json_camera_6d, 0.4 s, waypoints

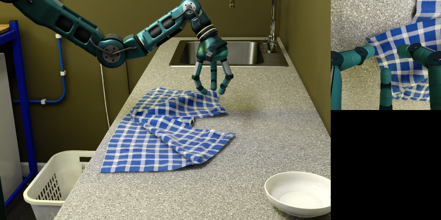R 145 -65 1440, 6 95 32, -78 -16 61, 39, tips 0 -28 153, 24 14 152, -24 14 152. Camera 1432, -3 -94 -34
{"arm": {"position": [0.145, -0.065, 1.440], "rotation": [-0.625, 0.287, -0.726, -0.778, -0.156, 0.608], "gripper": 0.039, "thumb": [0.000, -0.028, 0.153], "index": [0.024, 0.014, 0.152], "middle": [-0.024, 0.014, 0.152]}}

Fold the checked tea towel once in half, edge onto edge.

{"arm": {"position": [0.180, -0.046, 1.454], "rotation": [-0.640, 0.277, -0.717, -0.768, -0.202, 0.608], "gripper": 0.040, "thumb": [0.000, -0.028, 0.153], "index": [0.025, 0.015, 0.152], "middle": [-0.024, 0.014, 0.153]}}
